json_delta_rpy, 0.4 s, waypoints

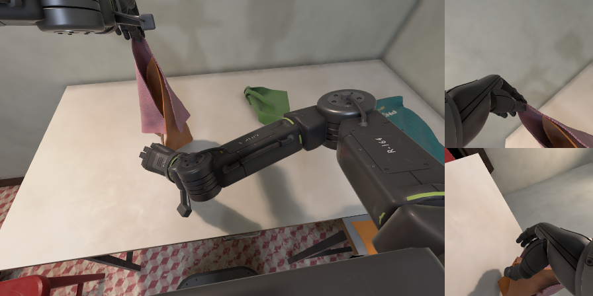R 420 102 946, 54 4 -84, 34 91 26, 51, tips 12 7 105, 18 71 106, 3 71 105, -11 71 102, -23 73 92. L 577 95 1197, 42 -4 -91, -90 9 -42, 0, tips 12 -36 105, 19 -43 106, 2 -41 105, -10 -38 102, -23 -40 92. Base. Head -9 54. Camera 126 -10 1402, 57 -9 -81, -15 -99 0

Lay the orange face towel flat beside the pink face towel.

{"right": {"position": {"x": 23.8, "y": 6.0, "z": -11.3}, "rotation": {"roll": 0.0, "pitch": -0.3, "yaw": 0.1}, "grip": 0.63, "thumb": {"thumb_x": 0.1, "thumb_y": -0.3, "thumb_z": 0.0}, "index": {"index_x": 0.0, "index_y": 0.2, "index_z": 0.0}, "middle": {"middle_x": 0.0, "middle_y": 0.2, "middle_z": 0.0}, "ring": {"ring_x": 0.0, "ring_y": 0.2, "ring_z": 0.0}, "little": {"little_x": 0.2, "little_y": -0.8, "little_z": 0.0}}, "left": {"position": {"x": -0.1, "y": -0.4, "z": 0.2}, "thumb": {"thumb_x": 5.0, "thumb_y": -35.4, "thumb_z": -19.1}, "index": {"index_x": -3.7, "index_y": 19.8, "index_z": -9.9}, "middle": {"middle_x": 2.7, "middle_y": 8.5, "middle_z": -4.6}, "ring": {"ring_x": 0.0, "ring_y": -1.3, "ring_z": -0.1}, "little": {"little_x": -0.4, "little_y": -0.7, "little_z": 0.0}}, "base": {"forward": -0.3, "left": 0.1, "turn_left": 0.0}}
